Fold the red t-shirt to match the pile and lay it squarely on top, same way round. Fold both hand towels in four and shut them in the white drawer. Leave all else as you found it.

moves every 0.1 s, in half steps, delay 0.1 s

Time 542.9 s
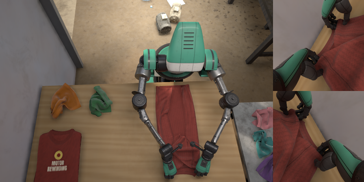C566 R549842259488599493545499411013t515538621i521565624m504566624r487565622l473567609e503793357 L599840262512599493540501592014t516462622i521434625m504433625r488435622l472433609e647795359

R494510500t503521491i499486496m500493498r500498500l500498500 Lt502478490i499516495r500503500l500502500
R492508502m500494499r500497500l500497500 L508510504t501486494m500506499r500503500l500503500
R492508504i500487496 L508510504
R492510504t502515493i500485495m500494498r500497500l500497500 L508510504t502486493i499515495m500506498r500502500l501502500
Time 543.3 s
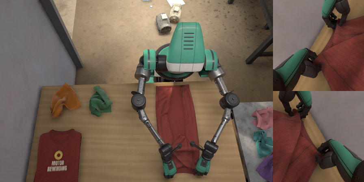C566 R549842259488599493545499411003t517546619i521564624m504563624r487563622l473564609e501793357 L599840263512599493540501592002t517454619i521436624m504437624r487438622l472436609e648795360

Rm500493498r500497500 Lt502485493i499516496m500507498r500503500l501502500
R494512502t501516493l500498500 L508512504
R494512502i499484495r501498500 Lt502484493i500517495l500502500
R492512504l500499500 L508512504t502483492i500518494m501508497r500502500l500502500
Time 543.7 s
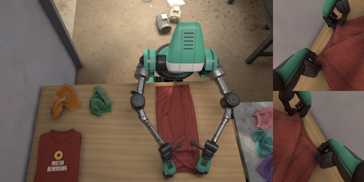C566 R549842260488599493545499411002t517546620i522564624m504562624r487561622l473562609e501793357 L600840263512599493540502592002t517454620i520436625m504437625r487440622l473438609e649795360

Rt501516492m501492497r500498500l500499500 Lr500502500l500502500
R492512504t501517491i498483494l500499500 L508514504t502483491
Rl500499500
L508512502
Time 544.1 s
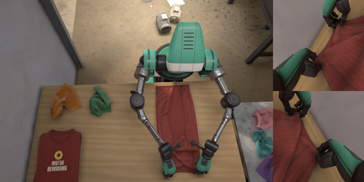C566 R549842260489599493545499411002t517546620i521564625m504562624r487559622l472561609e499793357 L600840264512599493540502592002t517454620i521436625m505437625r487442622l473440609e650795360

hold
Lm500509497
R492512498r500498499 Lt502482491i499519494r500501500
Ll500501500
Lr500502499
Li499519493l500501500
Lt502481490m500509496
hold
Lr500501500
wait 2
R494502502502502504500 L504506502
R496490508 L502496508504498496500
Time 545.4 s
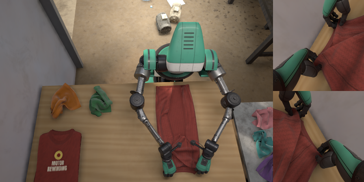C566 R549842261488599493545499411002t517546620i520564625m504562624r487559622l472560609e499793357 L600840264512599494540501592002t517454620i521436626m504438625r487443622l473442609e650795360

R498472516502502502500 L502480514504498498500
R498456524502500498500t502517491 L500462522502500500500i499519493
R498446532500500494500l500499500 L500452530500500504500
R498450536500500494500i500482494 L500452534498500506500
